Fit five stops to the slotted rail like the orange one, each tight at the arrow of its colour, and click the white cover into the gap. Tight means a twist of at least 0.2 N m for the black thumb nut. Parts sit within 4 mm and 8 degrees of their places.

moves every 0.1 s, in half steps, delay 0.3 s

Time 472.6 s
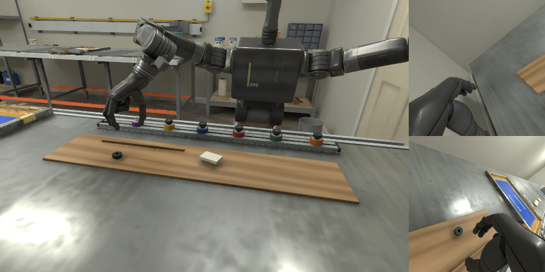C525 R446563400501600500411501455049t515515624i524578625m507579625r490541566l479539559e447509488 L640501396500600500520500598096t515512623i521394624m504394625r487393622l472396602e682509459

R493530487
R498520498498496500500
R500508502
hold
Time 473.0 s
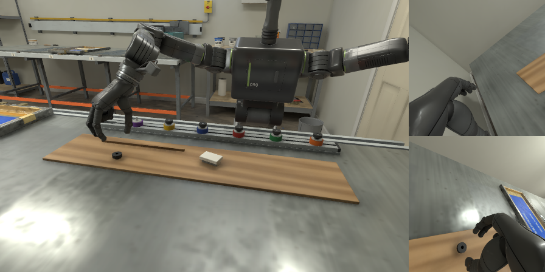C525 R441567392501600500421501438049t515515624i524578625m507579625r490541566l479539559e447513486 L640501396500600500520500598096t515512623i521394624m504394625r487393622l472396602e682509459

hold
hold
R502514500t500505500i500495500m500495500
R504530500
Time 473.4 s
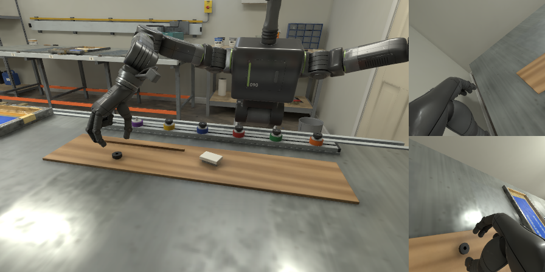C525 R440569392501600500422500438049t515515624i524578625m507579625r490541566l479539559e446513486 L640501396500600500520500598096t515512623i521394624m504394625r487393622l472396602e682509459

R504542500m500495500
R500540500t500504500i500496500m500495500e503508492
R500534502i500496500m500495500e503506492
R500526502t500503500i500496500m500495500e502510494
